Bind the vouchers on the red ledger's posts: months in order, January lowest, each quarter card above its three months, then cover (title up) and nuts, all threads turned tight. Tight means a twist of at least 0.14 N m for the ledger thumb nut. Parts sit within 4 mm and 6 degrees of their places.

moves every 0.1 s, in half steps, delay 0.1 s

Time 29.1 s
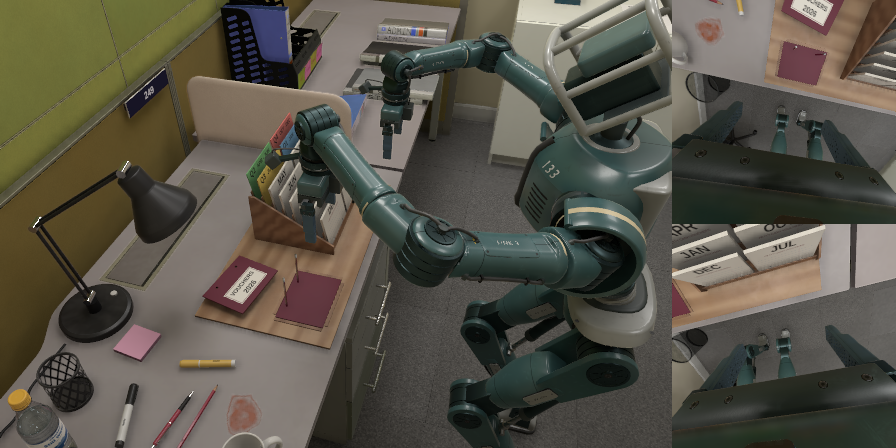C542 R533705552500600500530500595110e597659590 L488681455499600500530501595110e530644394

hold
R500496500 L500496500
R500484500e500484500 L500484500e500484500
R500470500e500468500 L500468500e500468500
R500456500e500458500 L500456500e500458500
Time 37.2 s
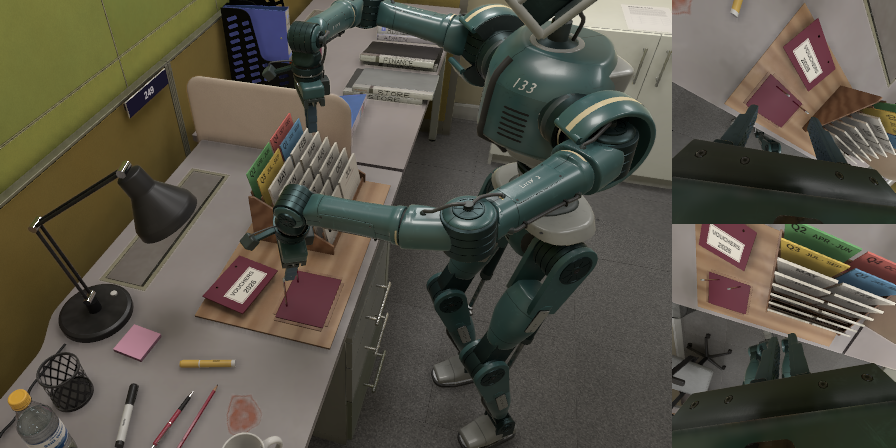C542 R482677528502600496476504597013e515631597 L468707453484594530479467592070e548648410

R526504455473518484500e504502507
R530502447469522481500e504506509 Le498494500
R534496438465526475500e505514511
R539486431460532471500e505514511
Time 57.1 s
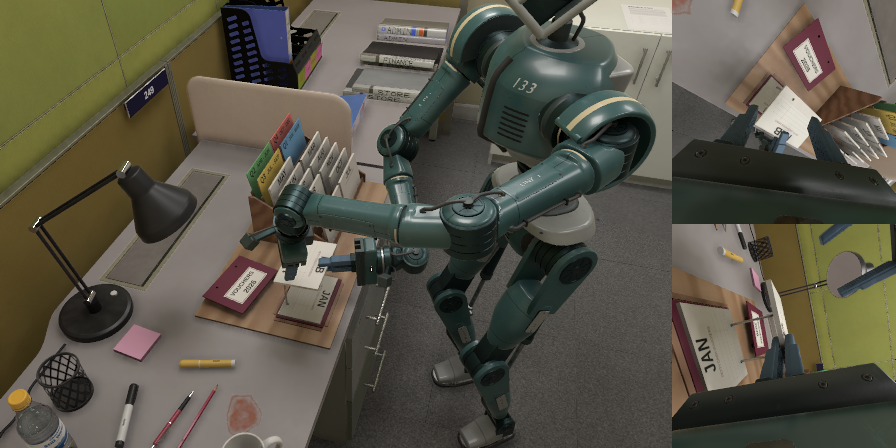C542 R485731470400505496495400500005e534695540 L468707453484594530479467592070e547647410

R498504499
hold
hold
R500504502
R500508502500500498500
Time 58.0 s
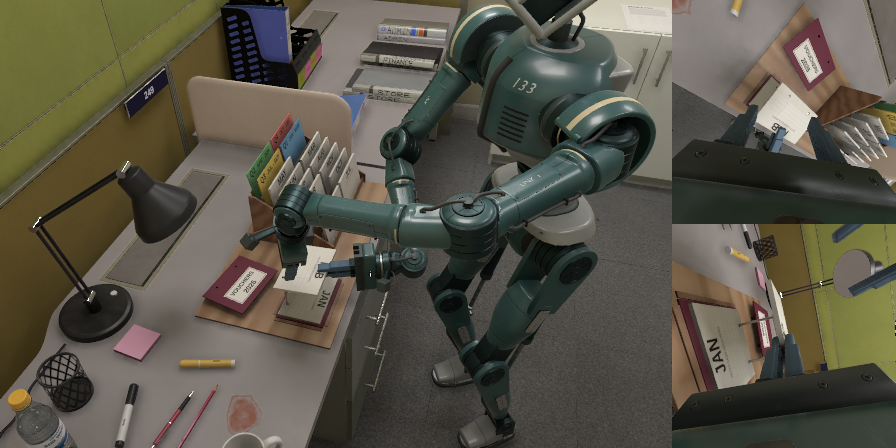C542 R485735469400507496493400501005e536696538 L468707453484594530479467592070e547647410

R499544502498500490500
R500498500500500500500
hold
hold
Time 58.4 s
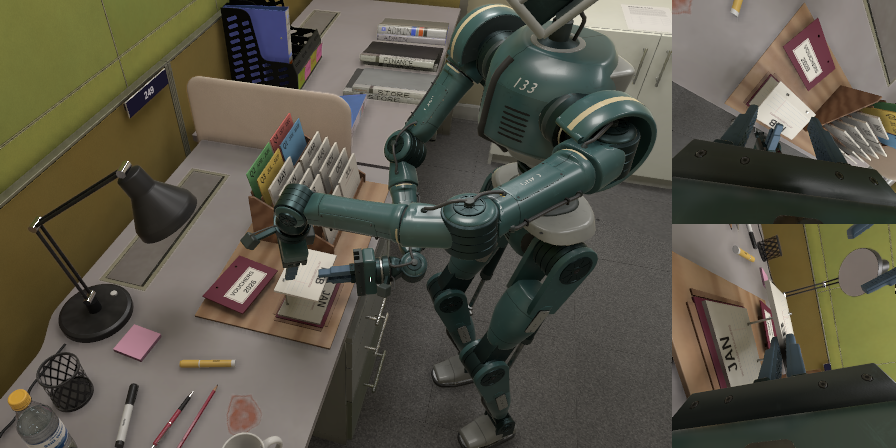C542 R485737469400506495494400502006e538697537 L468707453483594530479467592070e547647410

hold
R500498500499500496500
hold
R498504500
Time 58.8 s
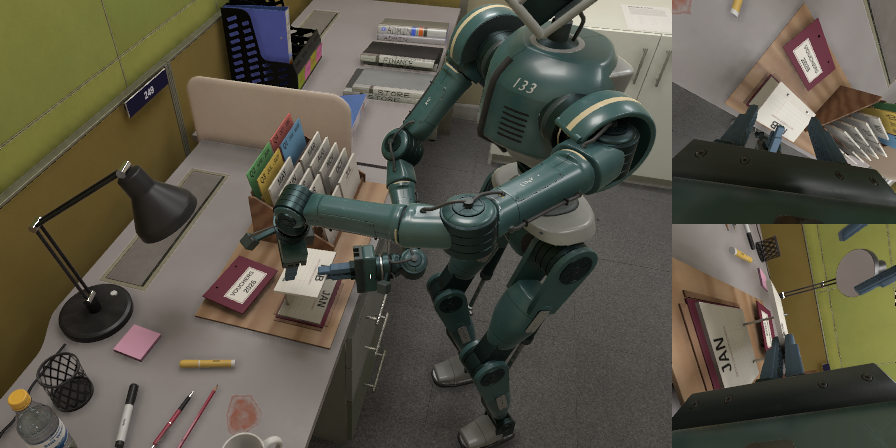C542 R485736469400508495492400502005e537697539 L468707453484594530479467592070e547647410

R500508500500500500500
R500514500499500496500
R500518500499500494500
R500522500499500494500
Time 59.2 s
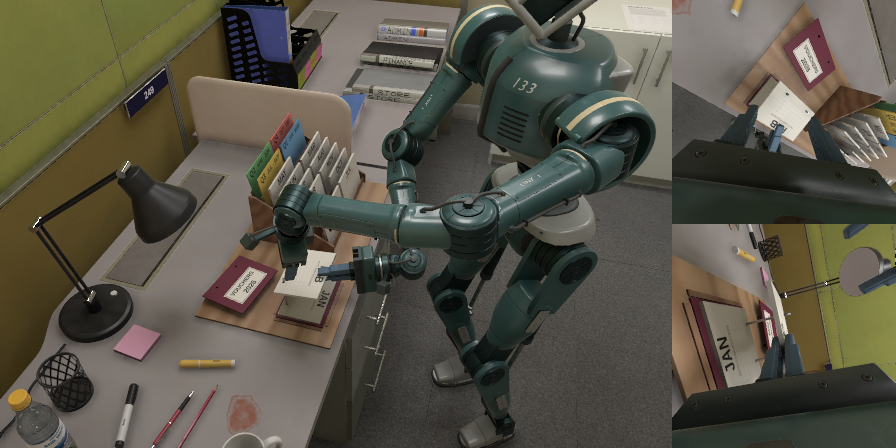C542 R485738469401510495490401503005e537697538 L468707453484594530479467592070e547647410

R500522500499500496500
R500522500499500496500
R500520500499500494500
R500520500499500494500
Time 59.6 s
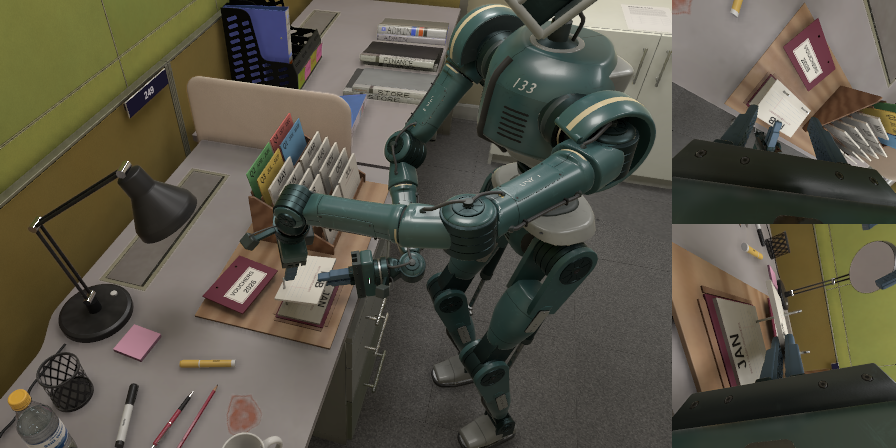C542 R485743469401513495486401503005e539698538 L468707453484594530479467592070e547647410

R500522500499500494500
R500522500499500494500
R500522500499500494500
R500520500499500494500
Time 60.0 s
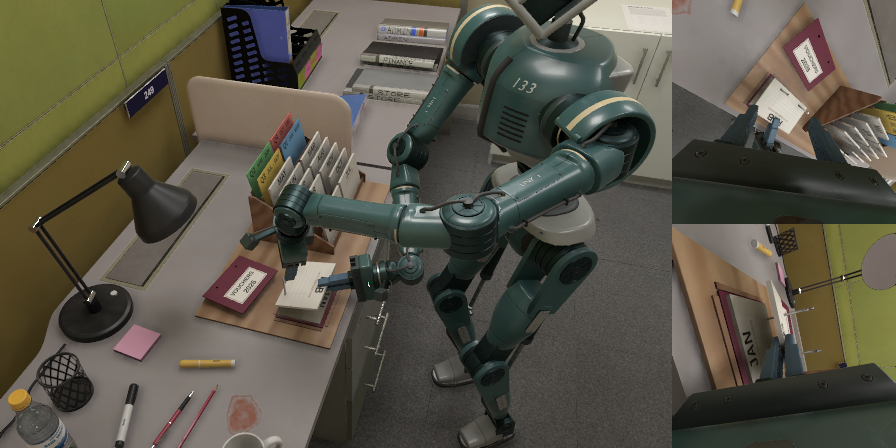C542 R485747469402518495482402505005e541699537 L468707453484594530479467592070e547647410

R500520500499500494500
R498516500
R500512500499500496521
hold
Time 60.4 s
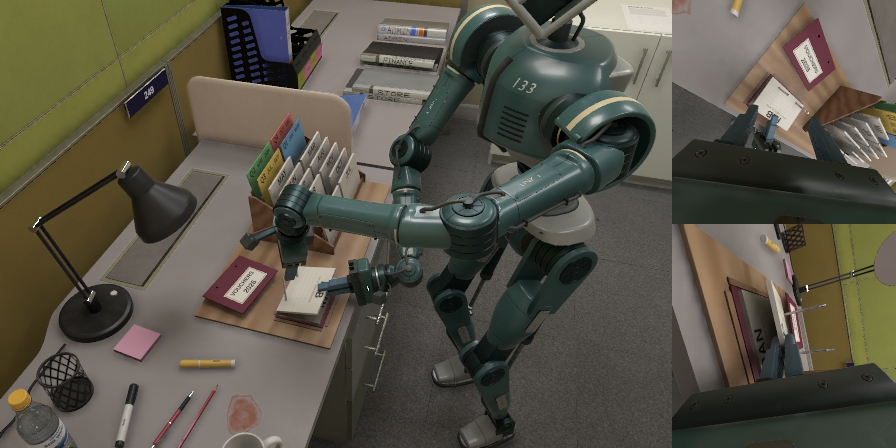C542 R484751469402521495478403506005e542700536 L468707454484594530479467592070e547647410

hold
hold
hold
hold
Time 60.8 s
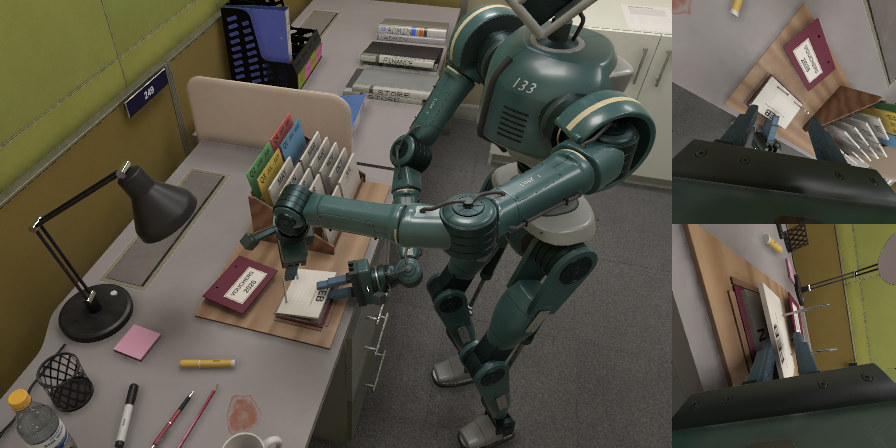C542 R485752469403523495477403506026e542700536 L468707453484594530479467592070e547647410

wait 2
R512500499
R529496499
R545486506e497504515
R547476517500502498500e489504531
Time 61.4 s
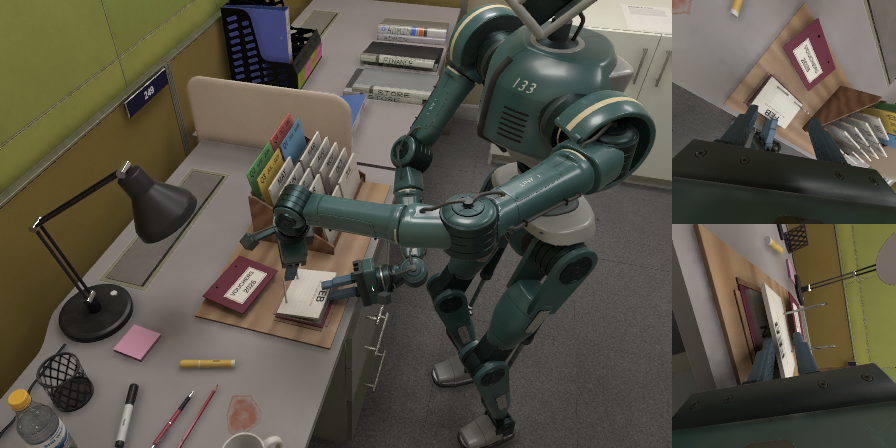C542 R489751469403523495477403506026e543700536 L468707453484594530479467592070e547647410

R535464541497502488500e470500565
R518458566495500479487
R501456582491500473500
R494460586491502469500
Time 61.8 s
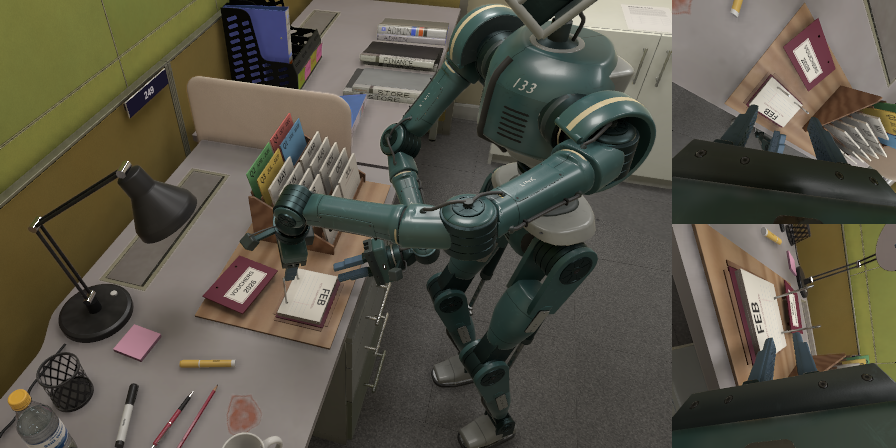C542 R495744480406533494466406508021e537700550 L468707453484594530479467592070e547647410

R488462587490502465500e467468611
R486464588490500465500e473460611
R486466588490500465500e484456611
R486468588490500465500e491450609
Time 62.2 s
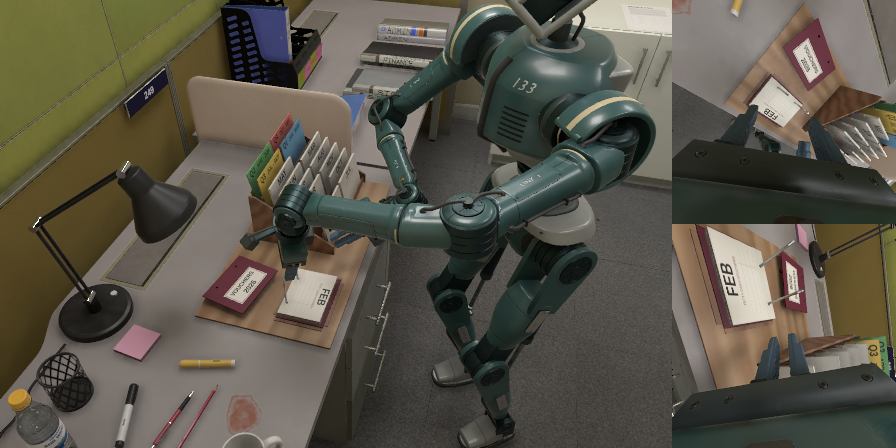C542 R493736499417556491444419515013e530694574 L468707453484594530479467592070e547647410

R484468588488502466500e497442606
R484470588490502465500
R484470588490500465500
R484472586490500465500
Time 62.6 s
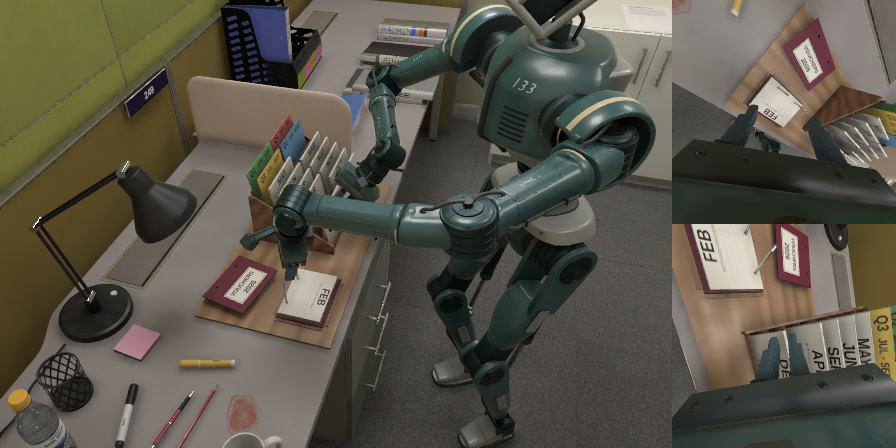C542 R490729518434574487425438521013e530682597 L468707453484594530479467592070e547647410

R482474589489500464500
R483474591489500464500
R481474591489500464500
R480476589490502465500
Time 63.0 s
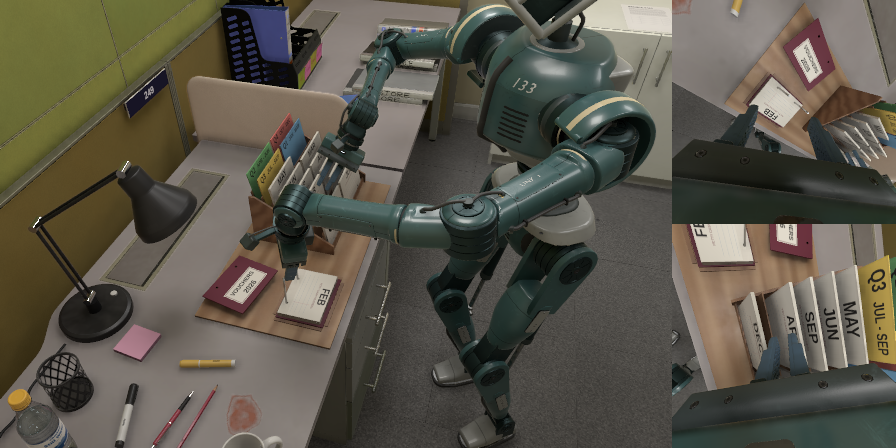C542 R487723537456588480411461525013e536666616 L468707453484594530479467592070e547647410

R478476590490502465500
R478478590489500464500
R477476590489500464500
R478478590489500464500
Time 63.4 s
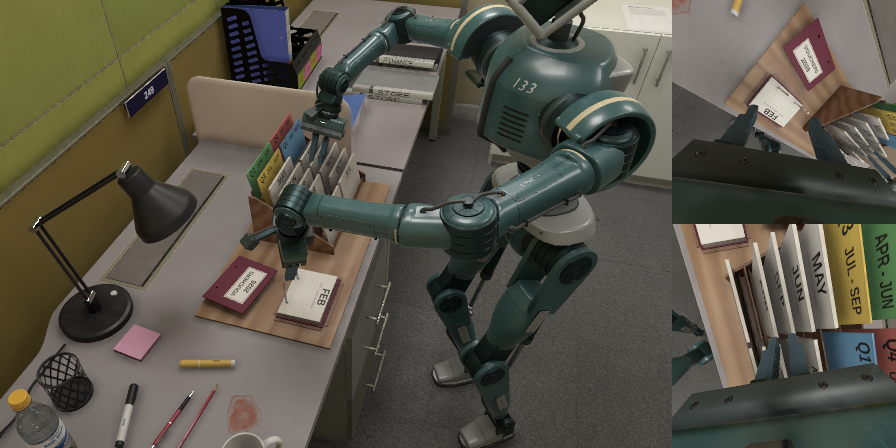C542 R482718557480594473405487528013e543654625 L468707453484594530479467592070e547647410

R480482587490500465500
R481488577491500471500
R485498557493500479500
R492504535497498488500
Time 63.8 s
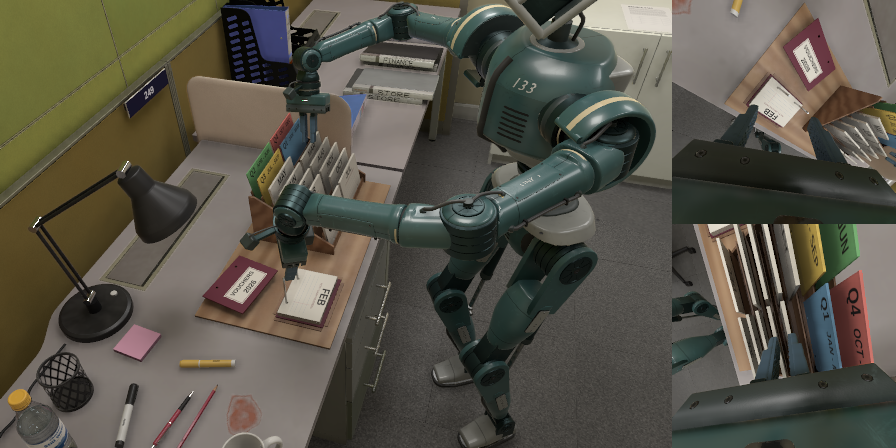C542 R477714575501594466405512529013e543652626 L468707454484594530479467592070e547647410

R498506517
R499502506500500498500
hold
hold
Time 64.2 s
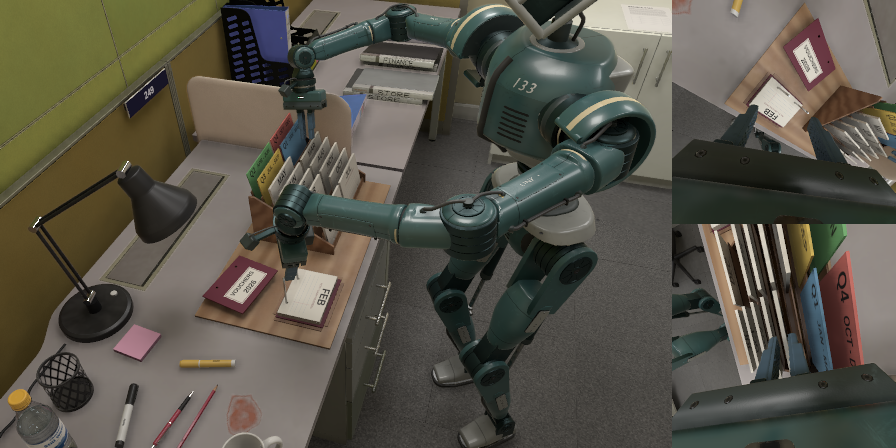C542 R476715578505593465405516528013e542653625 L468707453484594530479467592070e547647410

R504514499
R505528497
R509538496
R510540498500500498500
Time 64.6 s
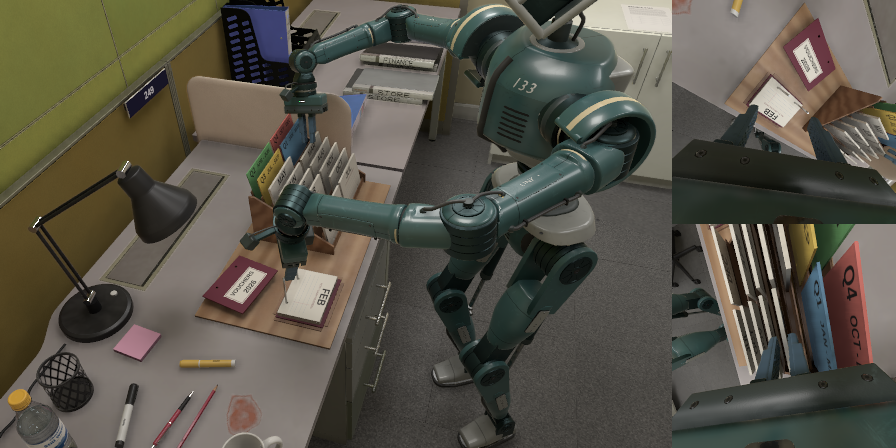C542 R477719577505594465405516528013e542654625 L468707453484594530479467592070e547647410

R508534498499500494500e495504495
R506522499499500494500
R501510498
R502504500
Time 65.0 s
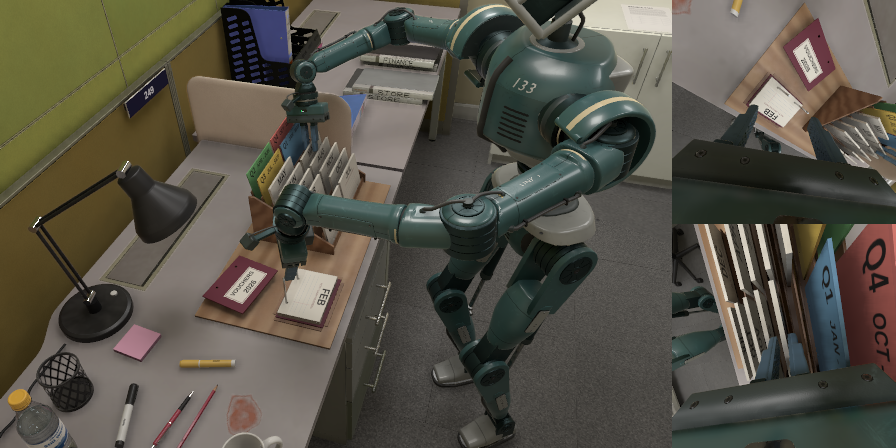C542 R479725577508593464406519528013e541655624 L468707454484594530479467592070e547647410

hold
R500500500500500500487
hold
hold
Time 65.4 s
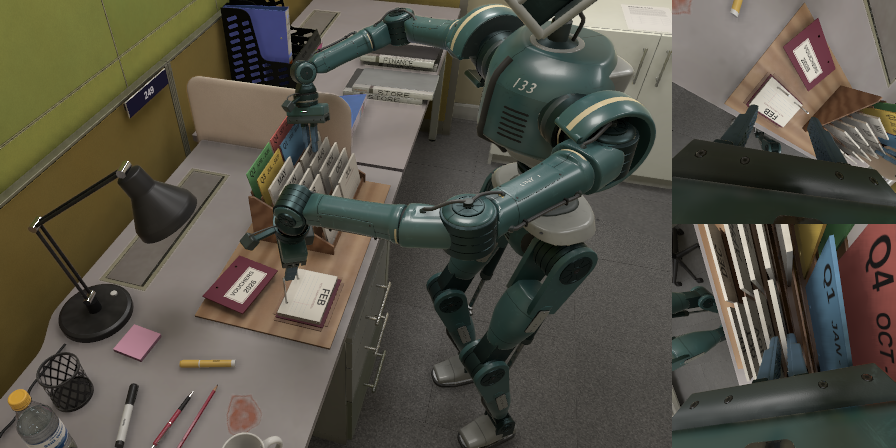C542 R479725577508593464406519528006e541655624 L468707454484594530479467592070e547647410

hold
hold
hold
R496484501
R494462501
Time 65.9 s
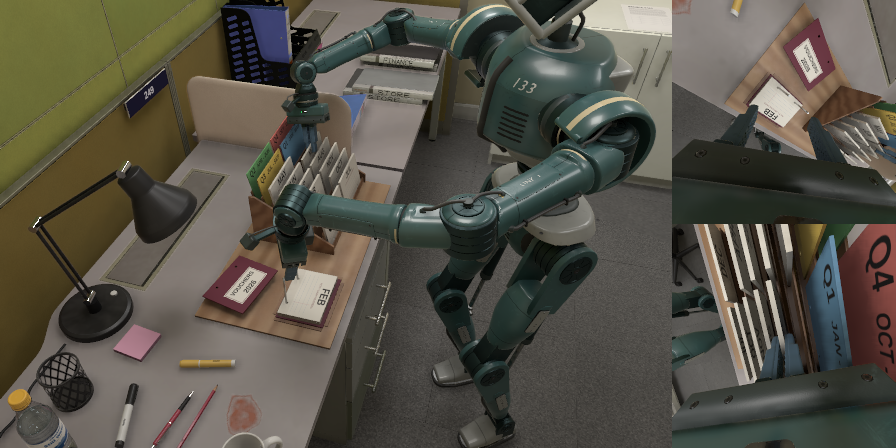C542 R479725577508593464406519528005e541655624 L468707454484594530479467592070e547647410

R493432504501502506500
R494410501506500515500
R500400498508500525500
R505402488510500533500
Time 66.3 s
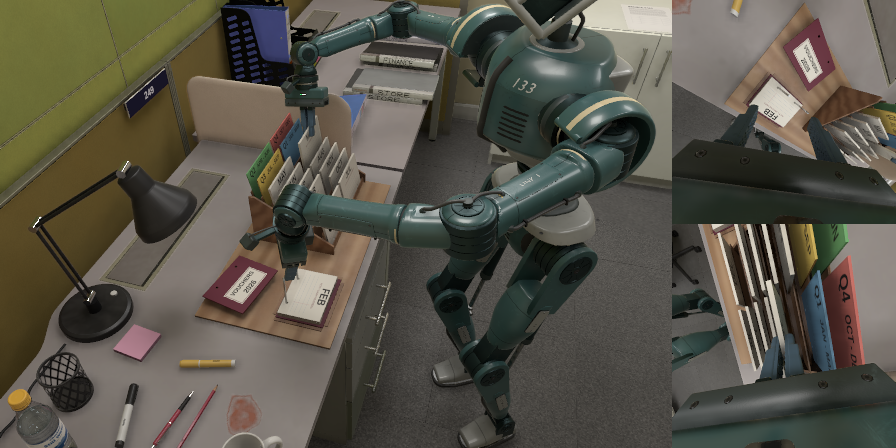C542 R477710577501594467405511529005e544651627 L468707454484594530479467592070e547647410

R509418471510500535500
R511438452511500536500
R512462429511500536500
R514482412511500536500
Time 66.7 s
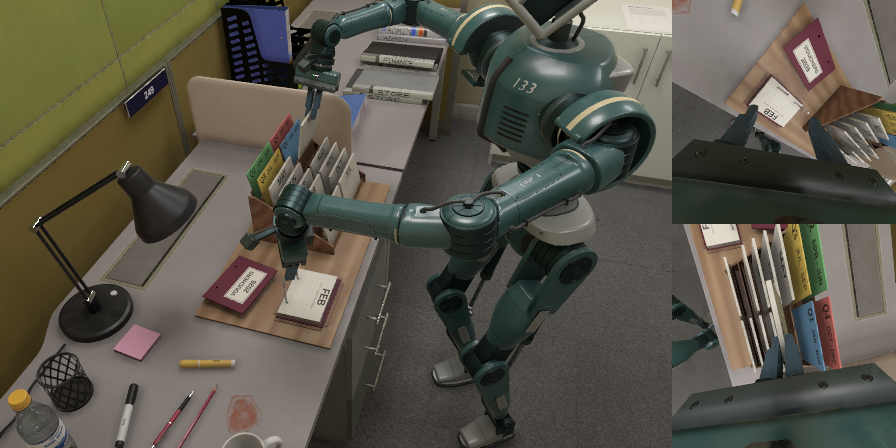C542 R479694570475594475406483529005e550644631 L468707453484594530479467592070e547647410

R515494400511498536500
R515500400510498535500
R512506398511500536500e438540457
R511512401511500536500e430548441
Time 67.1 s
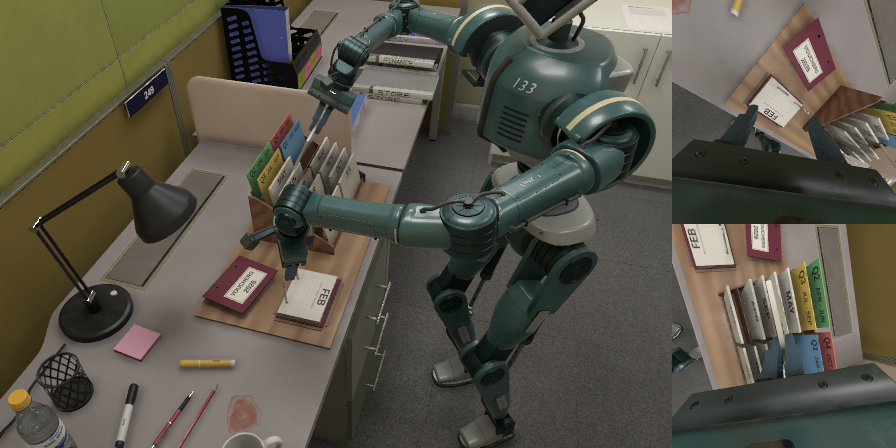C542 R483693549452586482414456525005e544649627 L468707454484594530479467592070e547647410

R509516399509500537500e426556423
R507524402511500536500e431570412
R507530402511500538500e439574402
R508536404511500538500
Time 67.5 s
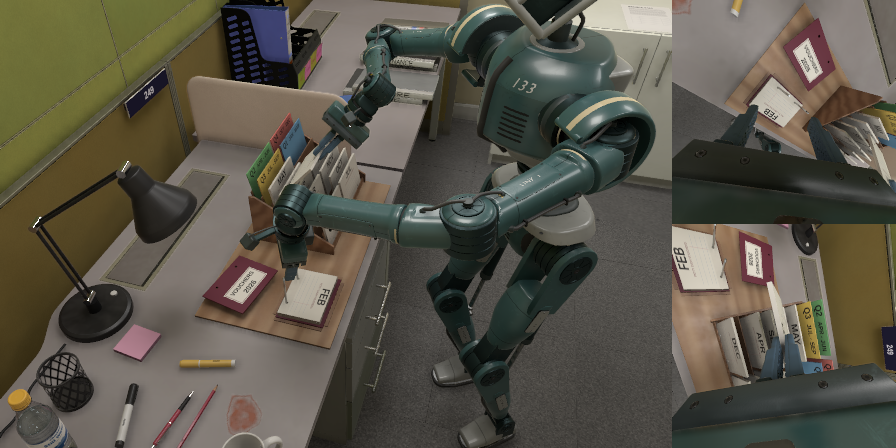C542 R484697527430571488429433520005e529661612 L468707454484594530479467592070e547647410

R506540406511500536500
R504544406510498535500
R502546407511498536500
R503550409511500536500e496548390
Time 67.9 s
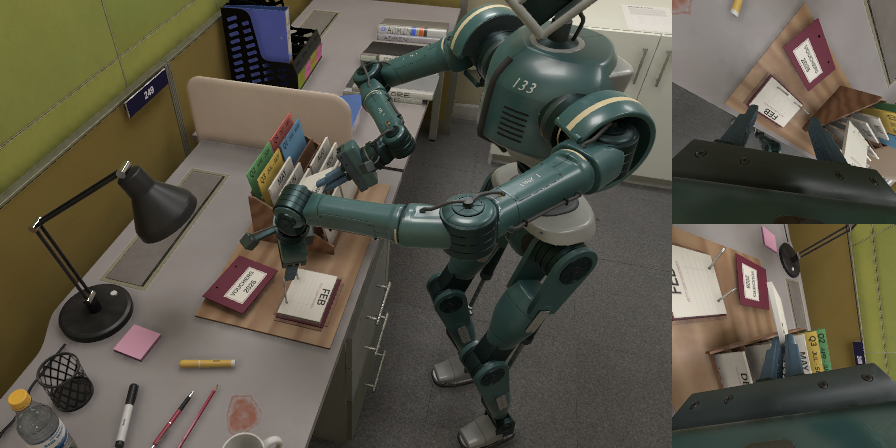C542 R486706507414550493449415514005e521676588 L468707453484594530479467592070e547647410

R501552409508500535500e503542392
R499556410510498533500e513540394
R497560412510498533500e524538395
R498558416510498533500e534534395
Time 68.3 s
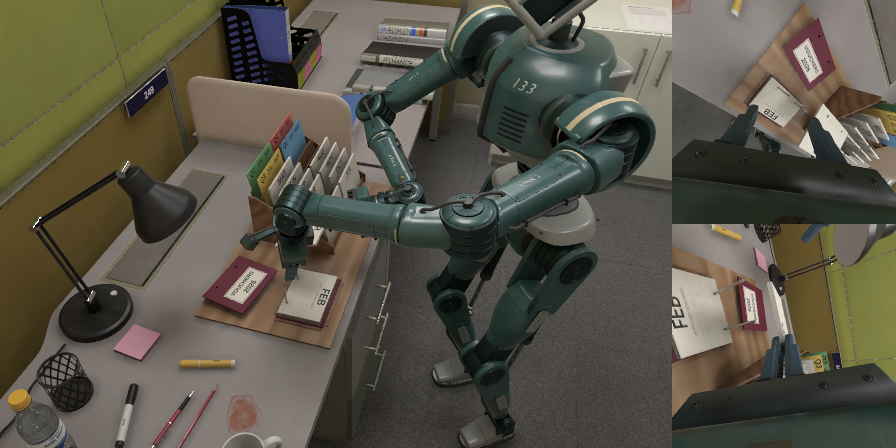C542 R486718488404527496473404507005e522686564 L468707453484594530479467592070e547647410

R497558420509498531500e543530397
R497554429508500525500e547524406
R495542454505500513500
R496530474503500505500
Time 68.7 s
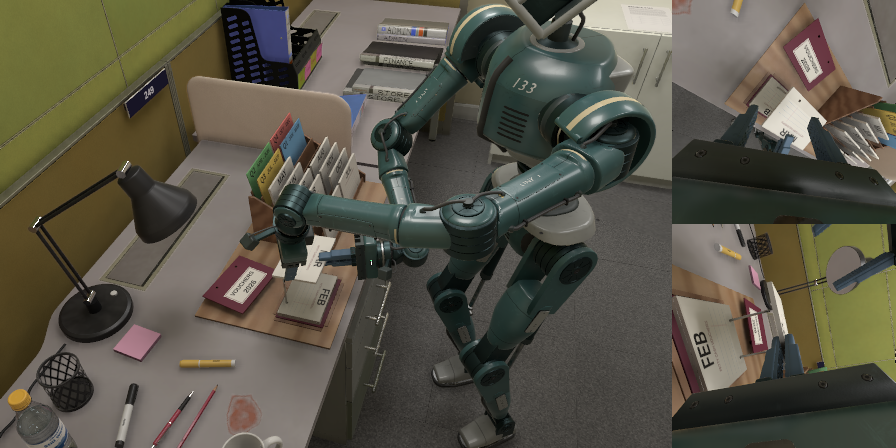C542 R486729471400506496494400502005e530692542 L468707453484594530479467592070e547647410

R496516491
hold
hold
hold
hold
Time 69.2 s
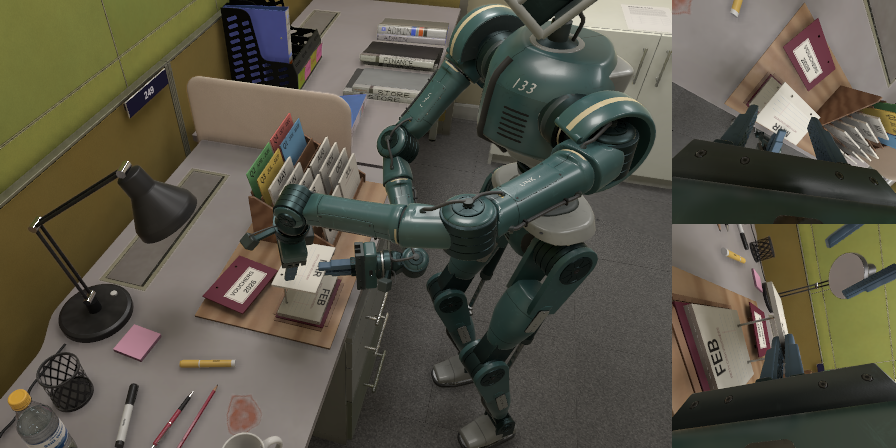C542 R485732469400505496495400501005e534694537 L468707454484594530479467592070e547647410

R502500500500498500500
R506500499
R506502499500498500500
R502506500500500498500
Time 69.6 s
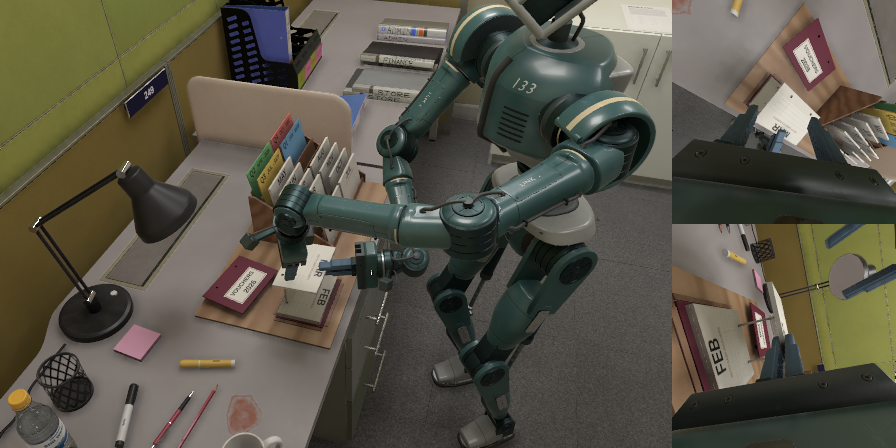C542 R486732469400505495495400500005e534694537 L468707454484594530479467592070e547647410

R500512500499500496500
R500516500
R500522500499500496500
R500530500499500494500
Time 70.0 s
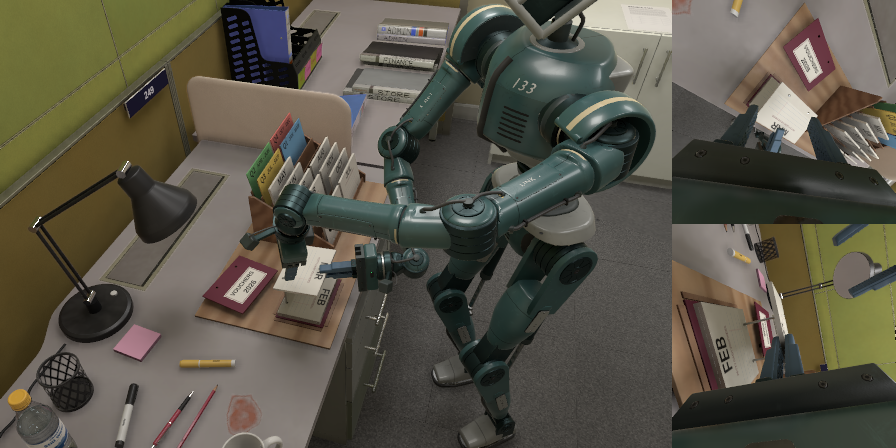C542 R486735469400507495493400501005e535695537 L468707453484594530479467592070e547647410

R500542502498500490500
R500548500498500490500
R500552500495500489500
R500550500495500489500
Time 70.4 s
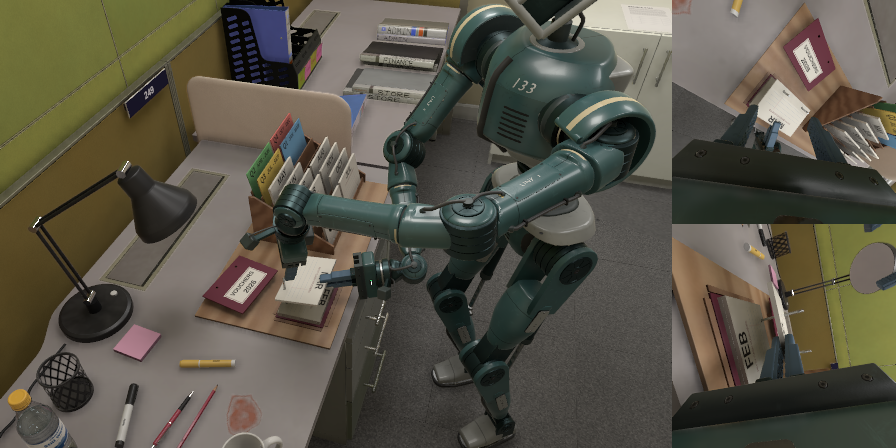C542 R486744469401513495486401503005e538697536 L468707454484594530479467592070e547647410

R499538502498500492500
R500524500499500496514
R500512500
R500504500500500498500
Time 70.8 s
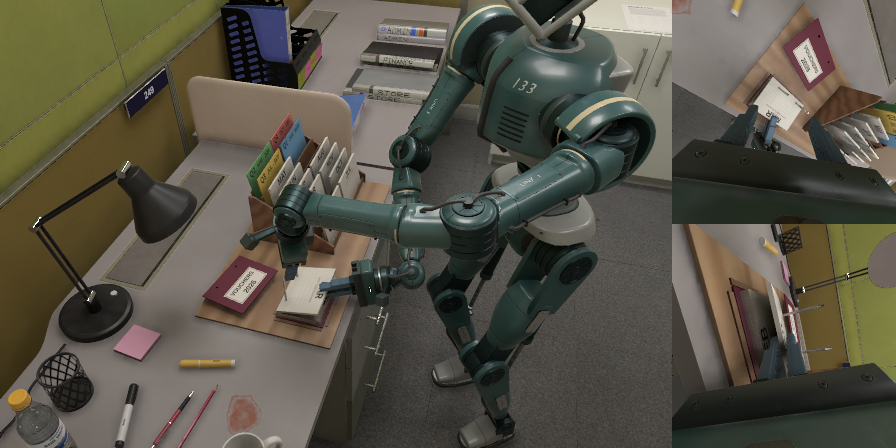C542 R486751469402518495482402505014e542699534 L468707453484594530479467592070e547647410

hold
hold
hold
R514500499
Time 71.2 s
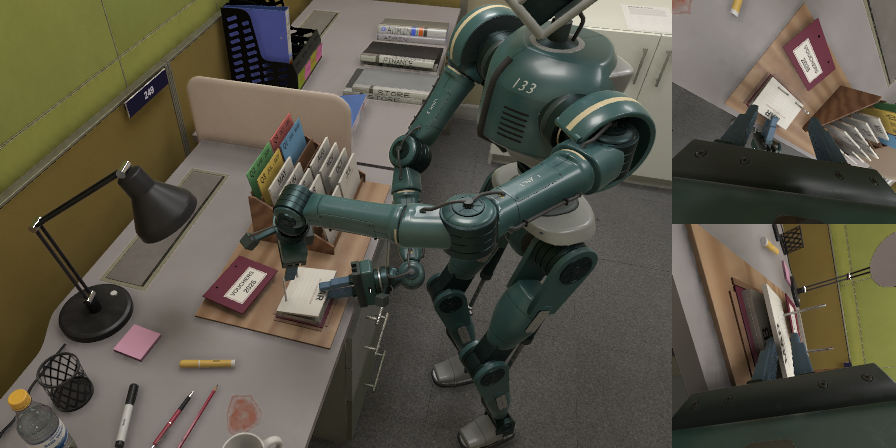C542 R486752469402519495481402505019e542699534 L468707454484594530479467592070e547647410

R531496499
R547484507500500498500e491502521
R546470522499500494494
R528460547497500486500
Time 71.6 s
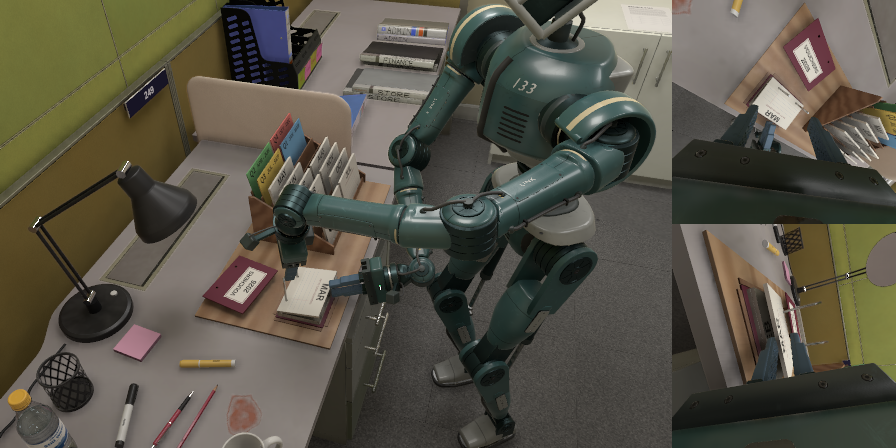C542 R493749470402520495480402505019e541699536 L468707453484594530479467592070e547647410

R507452572494500477500
R488450587491500471500
R479452593490500465500e449462621
R475454592490502465500e459452619
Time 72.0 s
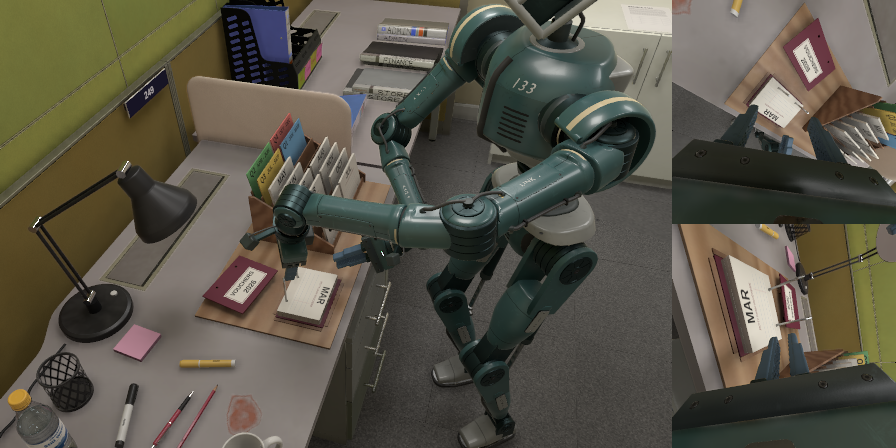C542 R494740486408537493462408510013e531696556 L468707454484594530479467592070e547647410

R473454593490502465500e471448618
R473458593489502464500e484444619
R475460592489500464500e493438617
R473460593490500465500e503430613
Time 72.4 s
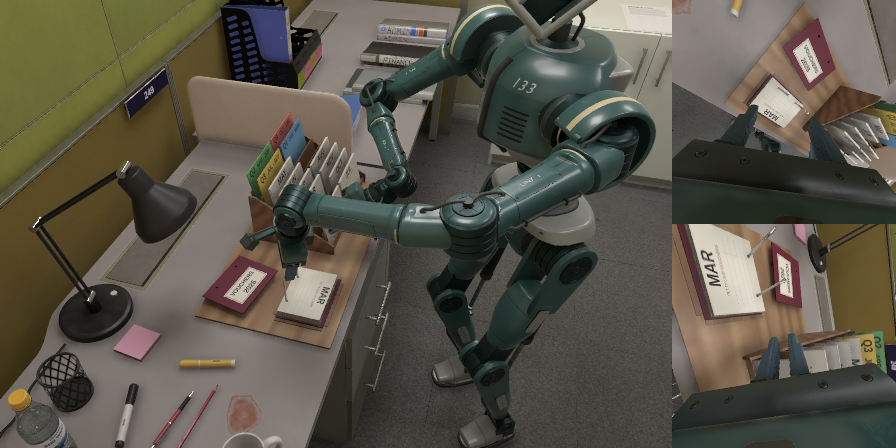C542 R489730506421560490439423517013e525686581 L468707454484594530479467592070e547647410

R473462591490500465500
R473464591489502464500
R471466593489502464500
R471468591490500465500
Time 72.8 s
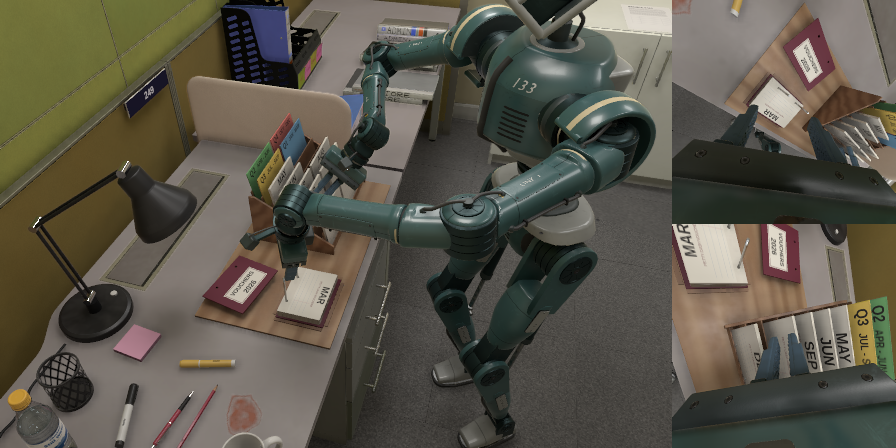C542 R483722525439578485421443522013e527670605 L468707454484594530479467592070e547647410

R469468592490500465500
R469468592489502464500
R469470592489502464500
R467472592489500464500
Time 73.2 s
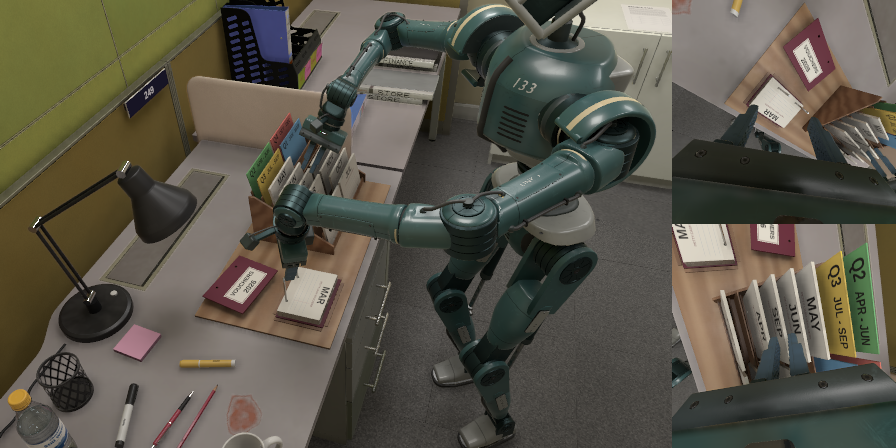C542 R476715545461590479409467527013e535656620 L468707453484594530479467592070e547647410

R467472592489500464500
R464470591490500465500
R466470590490500465500
R468476588490500467500
